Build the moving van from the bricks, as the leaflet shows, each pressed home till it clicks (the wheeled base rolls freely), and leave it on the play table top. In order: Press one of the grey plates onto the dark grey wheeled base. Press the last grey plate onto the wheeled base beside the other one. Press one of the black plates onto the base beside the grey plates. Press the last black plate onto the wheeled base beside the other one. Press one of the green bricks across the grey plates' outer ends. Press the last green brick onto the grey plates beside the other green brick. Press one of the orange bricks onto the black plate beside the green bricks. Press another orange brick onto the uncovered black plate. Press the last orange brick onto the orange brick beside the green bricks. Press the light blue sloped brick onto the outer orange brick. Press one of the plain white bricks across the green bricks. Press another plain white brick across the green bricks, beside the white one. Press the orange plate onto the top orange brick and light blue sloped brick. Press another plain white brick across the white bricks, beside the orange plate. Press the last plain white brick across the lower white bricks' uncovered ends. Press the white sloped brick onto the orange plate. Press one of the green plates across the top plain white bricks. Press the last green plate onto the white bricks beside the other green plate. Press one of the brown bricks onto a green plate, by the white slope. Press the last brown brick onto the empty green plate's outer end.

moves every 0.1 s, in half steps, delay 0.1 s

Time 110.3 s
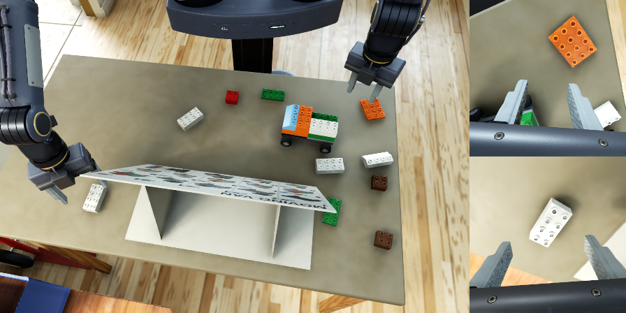C562 R406679318506599486593500538084e400581395 L569673379500600500586500448045e577542410

R504496505517560504500 L547524512500428500500
R501508504515560502500 L546526513500428500500
R501518504513552499500 L542528511500438500500
R501520504510538499500 L532530509500452500500
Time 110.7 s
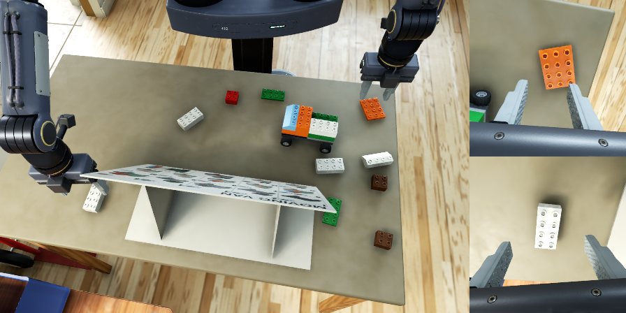C562 R407679319500600496600500497084e407580389 L579679381500600500600500497045e578545406

R501524504507522499500 L519530507500470500500
R501526502 L508526503500488500500
R500518503 L503516503
R500508503 L500506503
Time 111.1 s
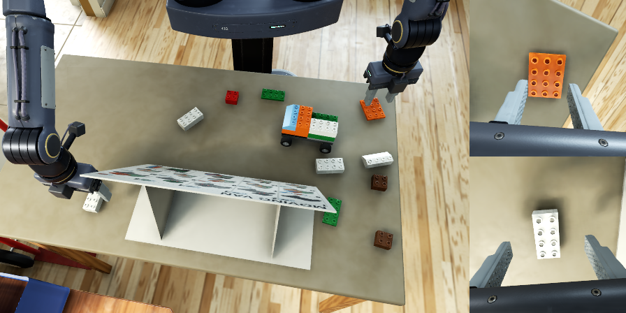C562 R407684319500600500598500483084e409584386 L582684382500600500599500516045e580549402

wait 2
R501498502500500500460
R501498502500500500460
R501498502500500500460
hold
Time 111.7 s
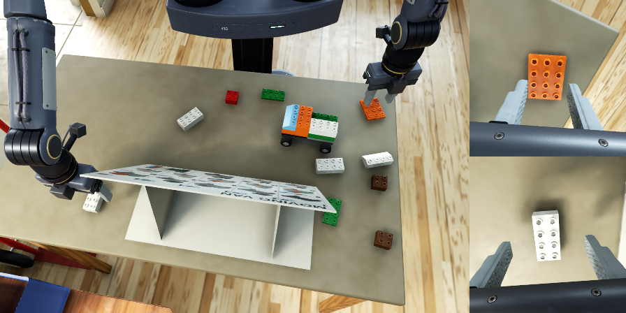C562 R407685319500600500599500483082e409585386 L582685383500600500599500515045e580550401

R501498502498500501460
R501498502498500501469
hold
hold
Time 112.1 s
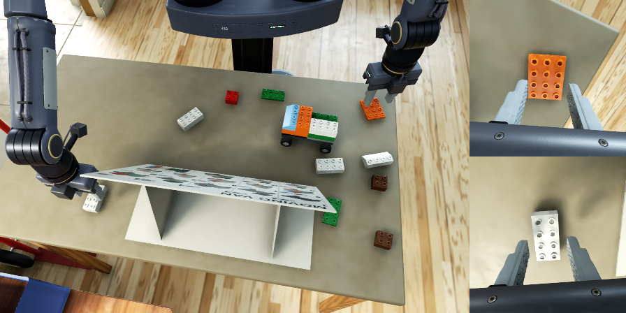C562 R407685319499600500599501483044e410584386 L582685383500600500599500515045e580550401

hold
hold
hold
R500506503
R500514506499502498500
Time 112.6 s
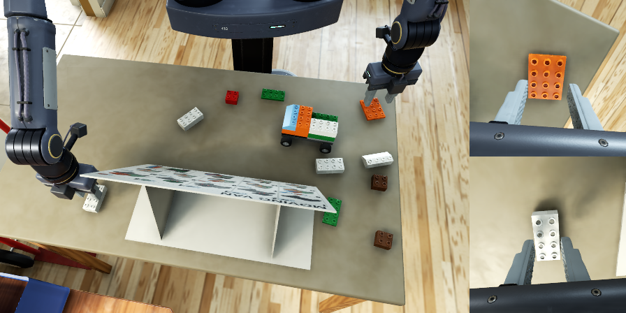C562 R407685319499600500599501483030e410584386 L582685382500600500599500515045e580550401

R500518506
R500516503
R501510502
hold
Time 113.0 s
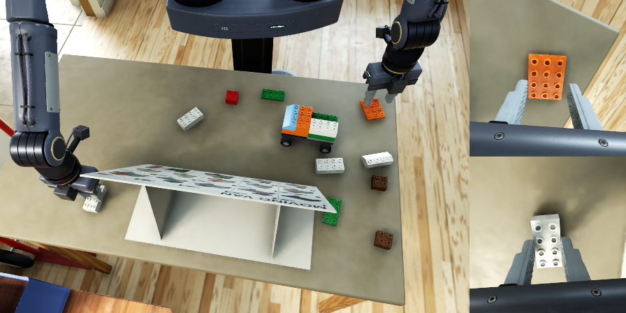C562 R407688319500600500598500482030e409586386 L582685383500600500599500515045e580550401

hold
R501496502
R501494502
hold
hold
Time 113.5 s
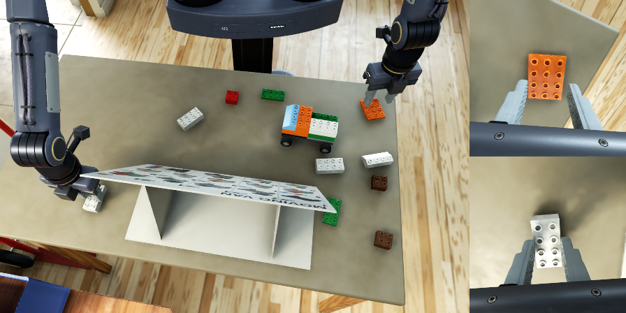C562 R407688320500600500598500482030e409586386 L582685382500600500599500515045e580550401

hold
R500498500500500500484
hold
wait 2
R500498503
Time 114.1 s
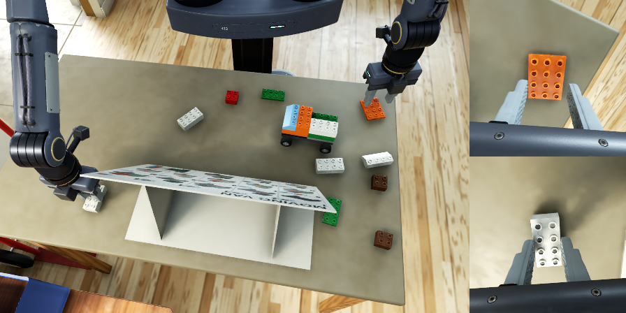C562 R407688319500600500598500482030e409586386 L582685382500600500599500515045e580550401

hold
R500496503
R501482504
R502466509
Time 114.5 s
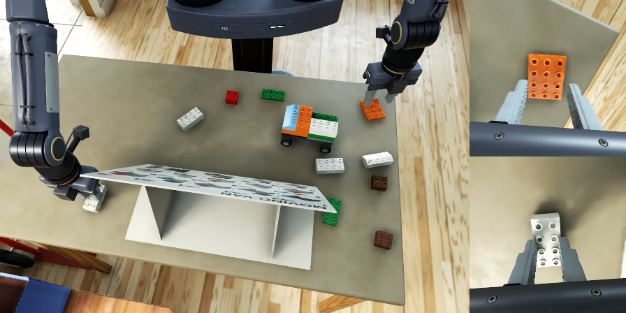C562 R407688320500600500598500482024e409586386 L582685382500600500599500515045e580550401

R507446526
R517436546500498500500
R542430567500490500500e495416546
R570434577502480499500
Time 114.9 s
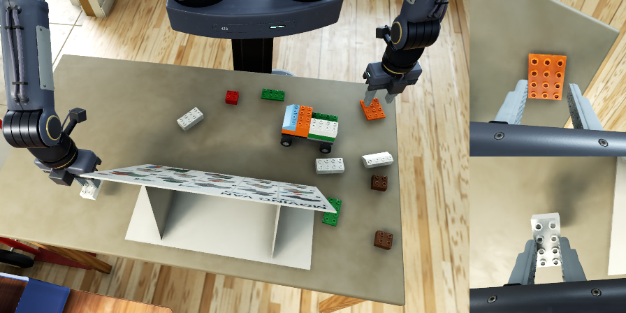C562 R409677326500600499599500483024e408576390 L582685382500600500599500515045e580550401

R592440571503472500500
R606444567501466502500
R612452556500464500500
R618454553502460499500
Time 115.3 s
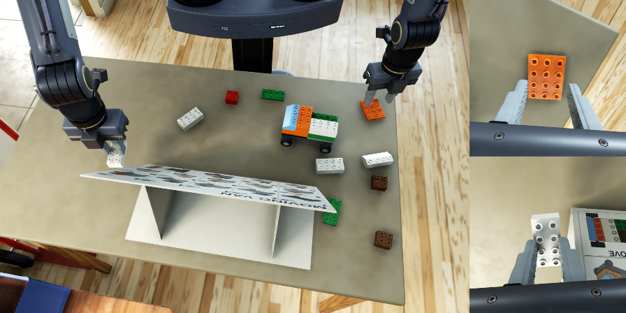C562 R428665340499600499600501504024e412560399 L582685383500600500599500515045e580550401

R619458548502460499500
R622460545500458500500e532472506
R621464541500458500500
R623466541502458499500
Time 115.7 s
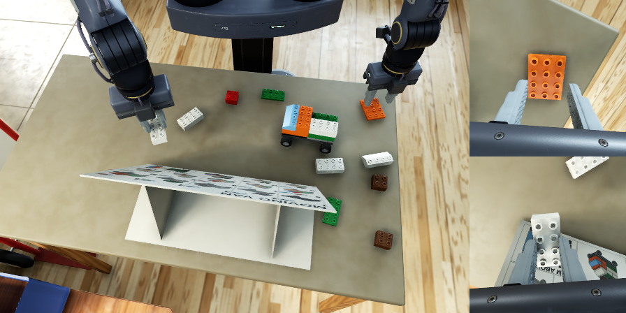C562 R452657349500600499595501532024e419551403 L582685383500600500599500515045e580550401

R624472538502458499500
R628476537500456500500
R627482533500456500500
R631486532500456500500
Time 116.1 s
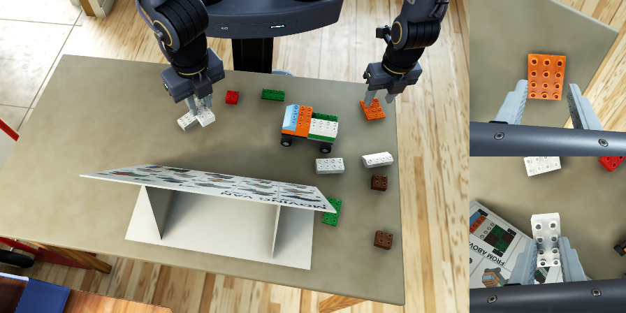C562 R478652357499600500581501559024e428548401 L582685383500600500599500515045e580550401

R630494527500456500500e564522458
R631500526499456498500
R628510521500460497500
R631514519502460499500
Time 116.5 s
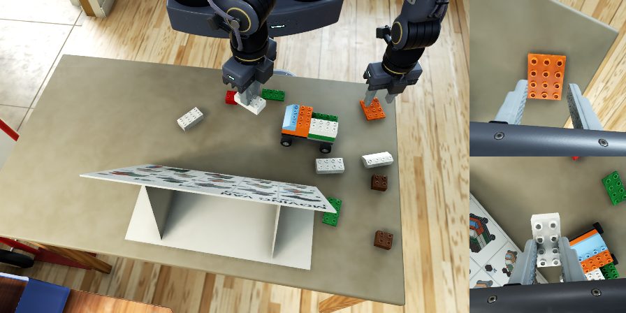C562 R504651362500600500559501581024e442551393 L582685382500600500599500515045e580550401

R631522516500462500500
R625528513499464498500
R625540510499466498500
R619548508499470498500e601568478
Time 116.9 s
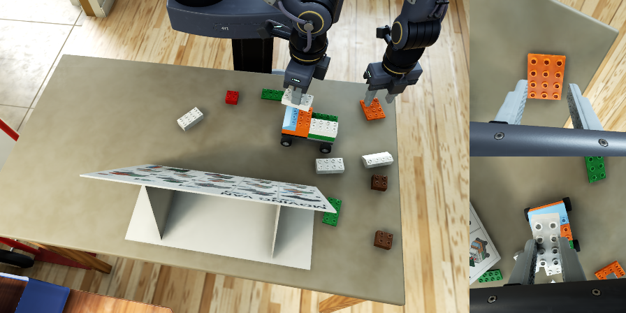C562 R531656365500600500535500594024e462560386 L583685383500600500599500515045e580550401

R590556506499480498500e581566483
R555558502499490498500
R525550502
R507536502
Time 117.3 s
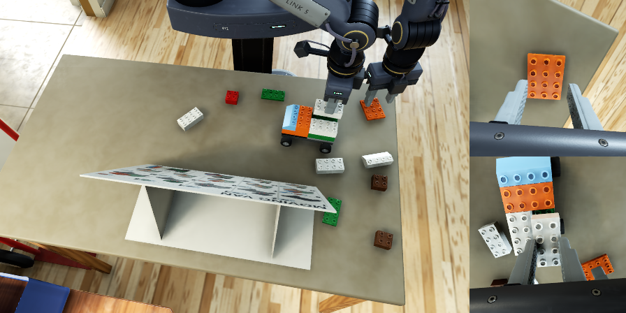C562 R548668366499600500523500597024e479572383 L583685382500600500599500515045e580550401

R498518501
hold
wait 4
R496498501
hold
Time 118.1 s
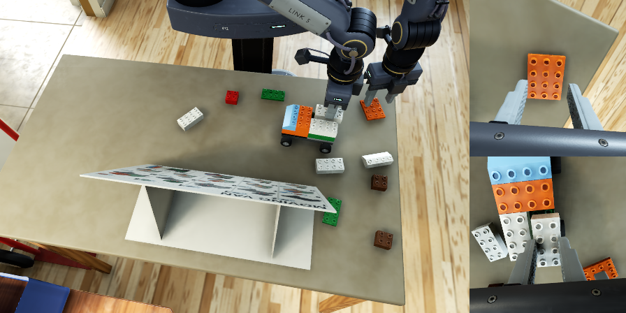C562 R548671367500600500523500597024e481575382 L583685383500600500599500515045e580550401

hold
hold
R490500501500498500500 L496510501499498498500
R485502498 L494520502499496498500
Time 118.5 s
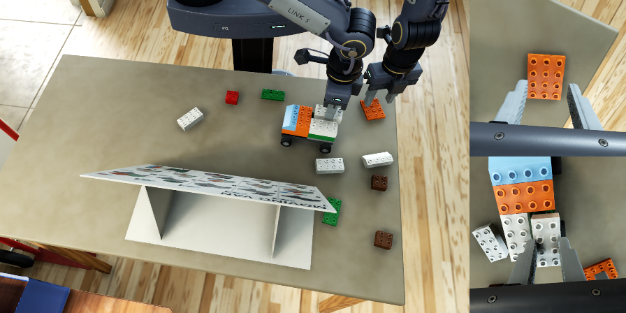C562 R548671366500600500523500597024e481575382 L583685382500600500599500515045e580550401

R486504499500498500500 L494526502
R493506501 L497524503500498500500
R497506500 L498520501
R499504498 L498516501
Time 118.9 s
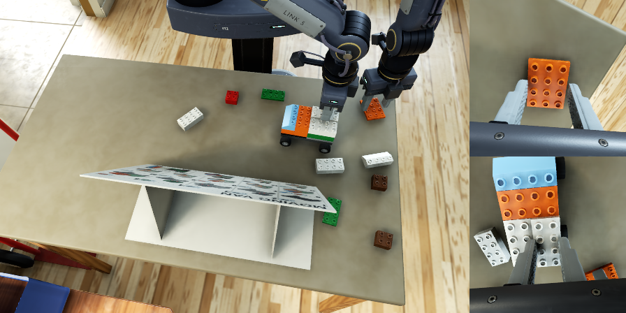C562 R546673366500600500522500598024e479575381 L582690383500600500598500517045e580554397

hold
hold
hold
R497502500500500500510
R497502500500500500505
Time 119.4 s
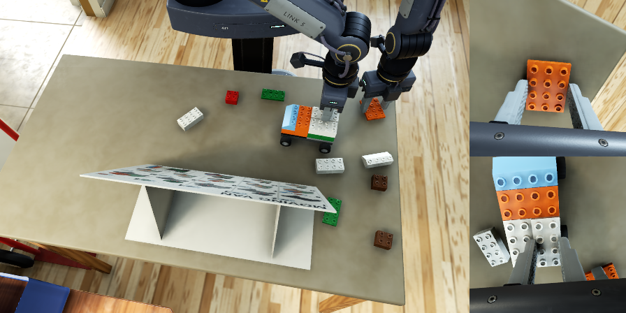C562 R546673366500600500522500598024e479575381 L582692383500600500598500517045e580556396

hold
hold
R498494501
R498484504
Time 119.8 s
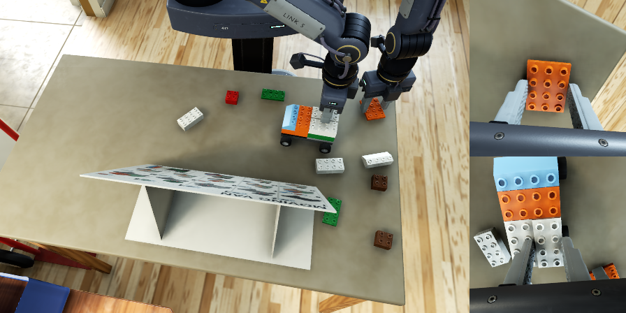C562 R546673365500600500522500598030e479576381 L582692383500600500598500517045e580556396

R501482513
R504488531
R505498536
R501504523
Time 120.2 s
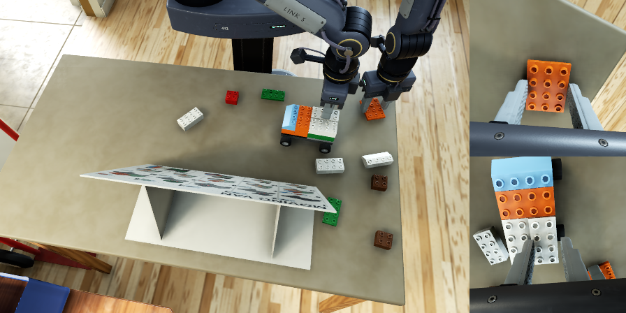C562 R546671368500600500522500598029e479574382 L582692383500600500598500517045e580556396

R501510507
R500514503
R498516501
R497518503
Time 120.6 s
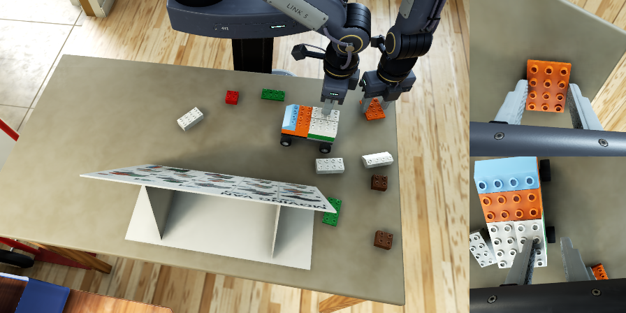C562 R547672371500600500522500598029e481573383 L582692383500600500598500517045e580556396

R495524504500500500500
R494528502
R494516502
R494496502
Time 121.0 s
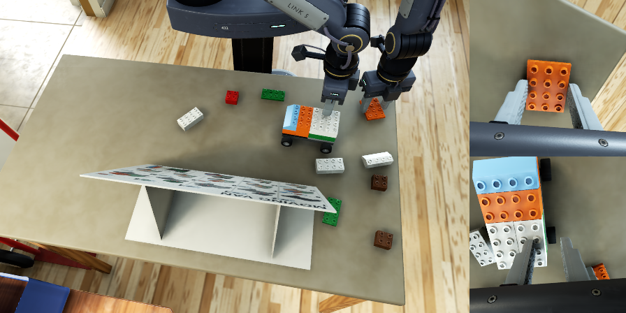C562 R547673371501600498522501598029e481573383 L582692383500600500598500517045e580556396

R494486502
hold
R497492503
hold
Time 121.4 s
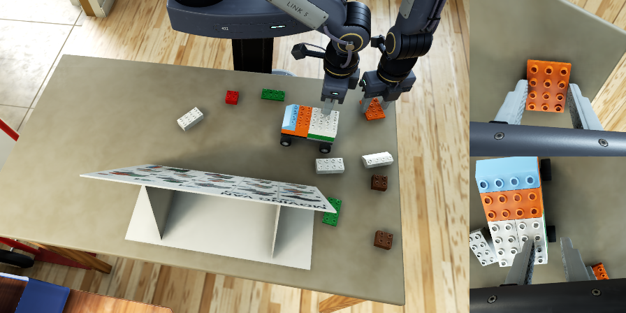C562 R547672371500600500522500598029e480573383 L582692383500600500598500517045e580556396

hold
L498500501500500500484
hold
hold
hold
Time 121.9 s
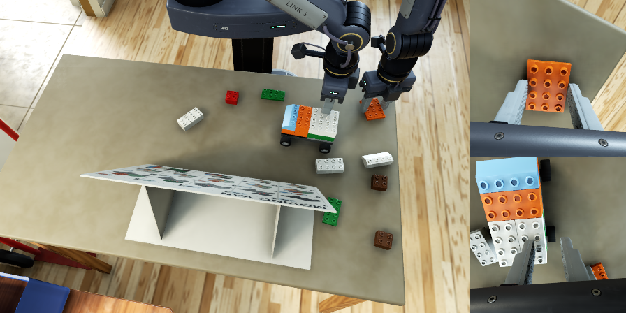C562 R547671371500600500522500598029e480573383 L582692383499600500598501517045e580556396

hold
hold
R496492501500502500500 L498496501
R489478502500506500500e486492499 L498488501
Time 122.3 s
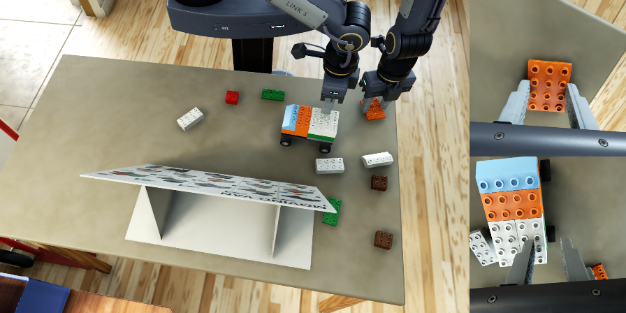C562 R547671371500600500522500598029e480573383 L582692383500600500598500517040e580556396

R469474504500518500500 L498472501
R439480506500534500500 L497454503
R412492505500552500500 L493440501499504498500
R397500507500566500500 L485430498499508498500
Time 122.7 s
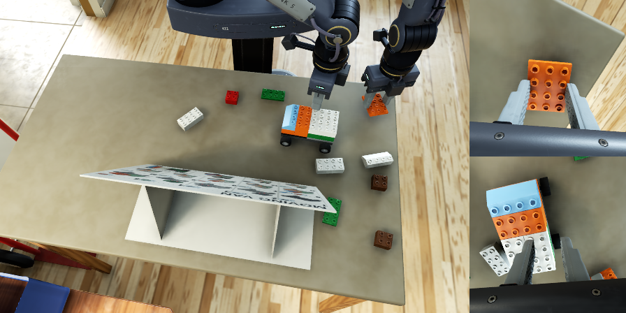C562 R538667371500600500538500592029e475568384 L582685382500600500599500517040e580552400

R395506507500572500500 L471430491500512500500
R399506509500574500500 L454440484500514500500
R403506508500574500500e448466519 L439454482500514500500
R406508508500574500500 L429466480500514500500
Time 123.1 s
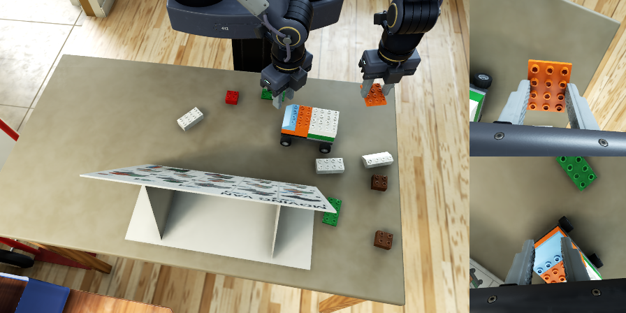C562 R518669372500600500578500562029e463558387 L575673380500600499600500509040e575542409

R407510506500576500500 L425474478500516500500
R410508507500574500500 L426482477500516500500
R410508507500574500500 L424486476500516500500
R409510508500574500500 L424486476500518500500
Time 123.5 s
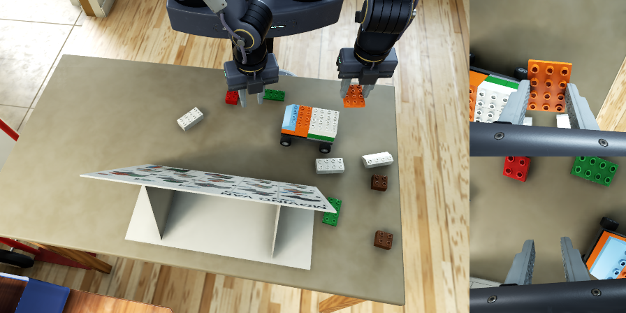C562 R499671373500600500599500514029e454552392 L560668375500600500600500498040e567539410

R410512507500574500500 L426488477500516500500
R407512506500574500500 L424490476500516500500
R403516508500574500500e465490512 L425494478500514500500
R397520507500572500500e463496509 L425498478498514501500
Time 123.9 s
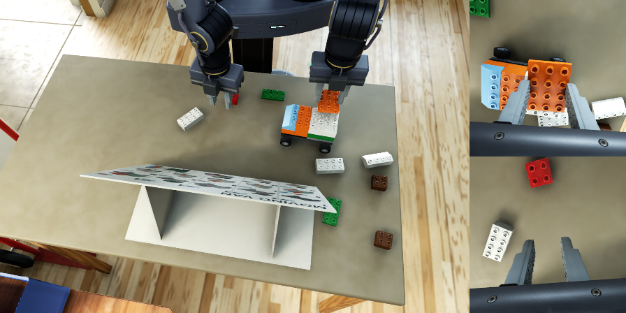C562 R481673374501600500593499462029e448547396 L545666370501600500599499486040e558539408

R403528508501568502500e470504499 L433504478500512503500
R420538506501556502500 L446514484500510503500
R449542505500536500500 L468518491500506500500
R474540504 L483520496
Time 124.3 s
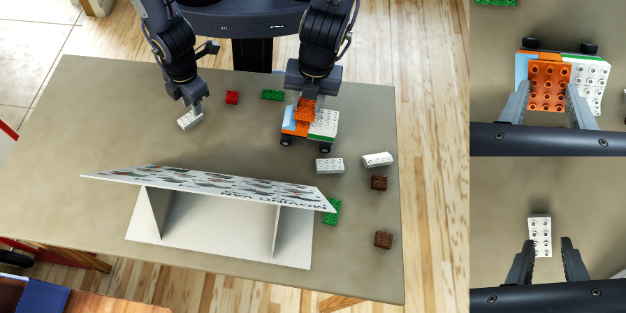C562 R462680375500600500567500426029e442548397 L532667366500600500598500478040e551542404

R494526502 L497514500
hold
R501500502
hold
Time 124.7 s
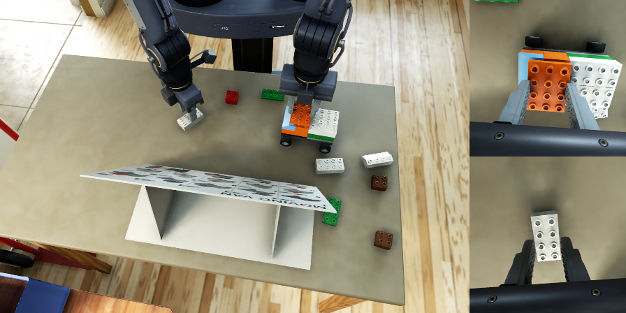C562 R460685375501600500565500424029e443551393 L531670365500600500598500478040e549544402

hold
hold
hold
R503500500
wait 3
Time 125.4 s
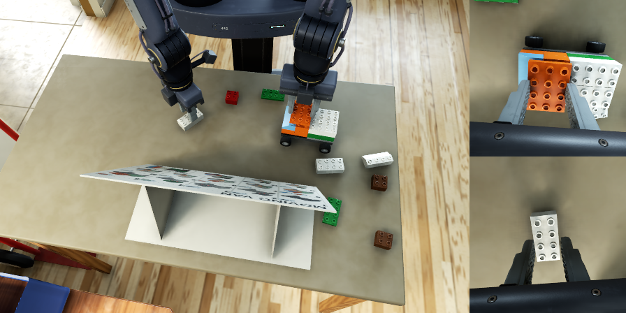C562 R461685375500600500565500424029e444551393 L531670365500600500598500478040e549544402

R501506504 L500506503
R500514506498498501500 L501510502
R501520504 L500510500
R501518502500498500500 L499506496
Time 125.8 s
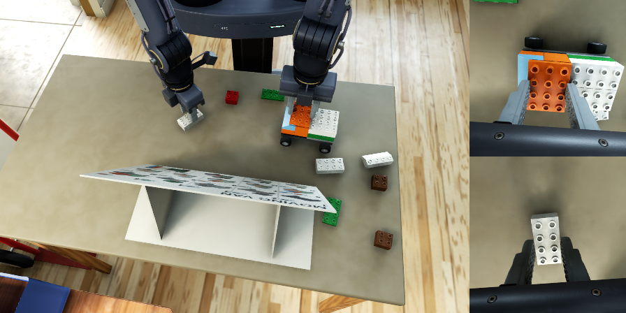C562 R461687376500600500566500425029e445552392 L531671365500600500598500478040e548545401

L499508498
L500514500
L500522500
L503524500
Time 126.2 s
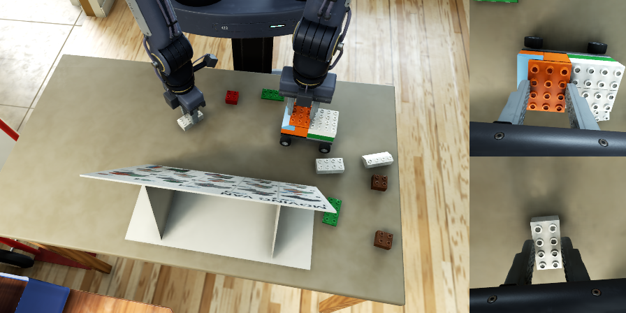C562 R461688376500600500566500425029e446554390 L531672365500600500598500478040e548545400

R500500500 L503512500
L503498500
L500494500
hold
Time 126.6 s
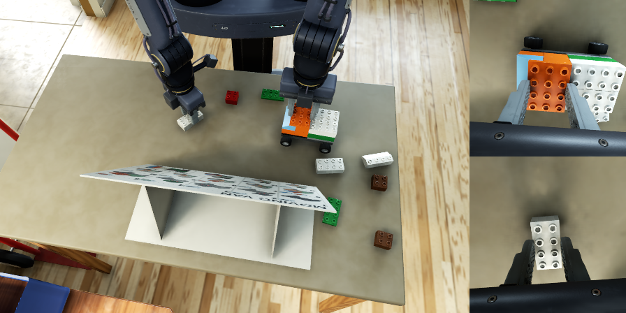C562 R461689376500600500566500425030e446554390 L531672365500600500598500478040e548546400

hold
hold
R500500503500500500484 L500498503500500500540
L500498503500500500540
L501498502500500500540
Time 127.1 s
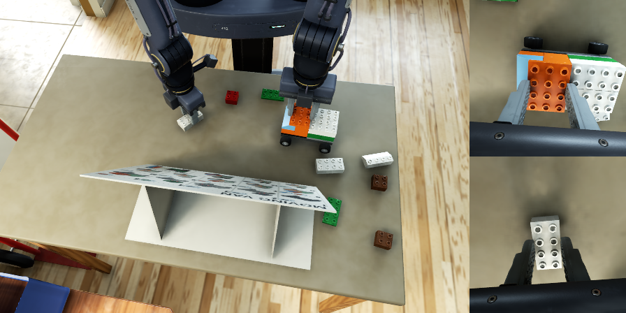C562 R461689376500600500566500425030e446554390 L531672365500600500598500478040e548545400

L501498502500500500540
L501498502500500500527
hold
hold
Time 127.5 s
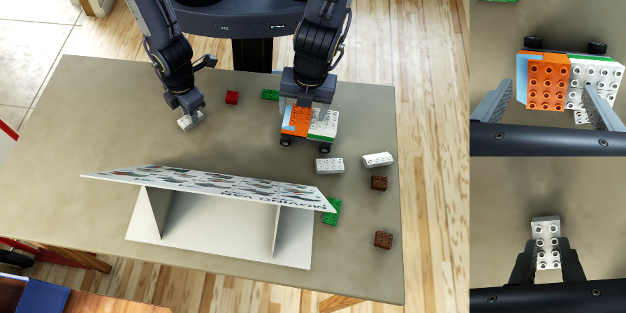C562 R461688376500600500566500425024e446554390 L531672365500600500598500478080e548545400

hold
R501498502 L501498502
R503488500 L504486505500502500500
R511474498498498501500 L509474508500508500500
R534460497498494501500 L529474518499522498500
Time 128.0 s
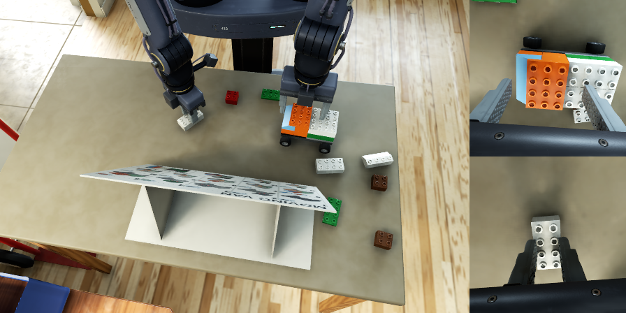C562 R461687375500600500566500425024e446554391 L532670365500600500597500477082e549545401

R560454493500488500500 L551484528500538500500
R584452487500482500500 L566496536500552500500
R603452484500478500500e526488509 L571500539500564500500
R612454485500476500500 L568504539500568500500
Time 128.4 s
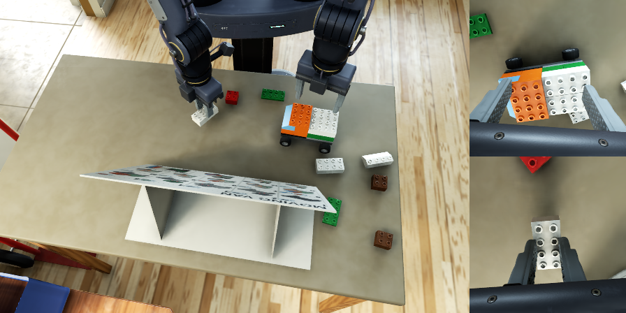C562 R474678373500600500573500432024e449549395 L542668371500600500587500450082e558541405

R613454484500474500500 L567504537500568500500
R613456484500472500500 L566506536500568500500
R610458483500472500500 L561506534500566500500
R613460484500472497500 L561506534499568498500
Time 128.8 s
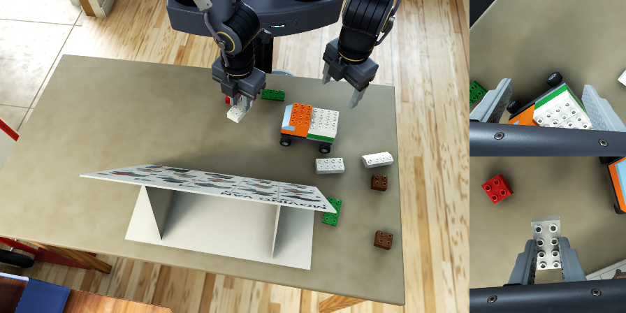C562 R498669370499600500584501446024e457548396 L556669378500600500553500415082e571540409

R613462484500472497500 L560506535499568498500
R615462482500474500500 L563508535500568500500
R612466482500476500500e555530487 L564510537500566500500
R615472482500476500500e561538484 L568510539500568500500
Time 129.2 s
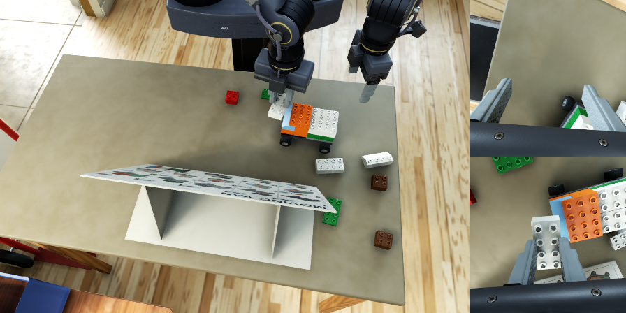C562 R521661366499600500593501463024e467551394 L568671385500600500508500400082e582541414

R609484485499478498500e565542486 L568512539500566500500
R586512489499484498500 L563518535499558498500
R549540492499490498500 L549524529499544498500
R520546496 L530526519502528499500
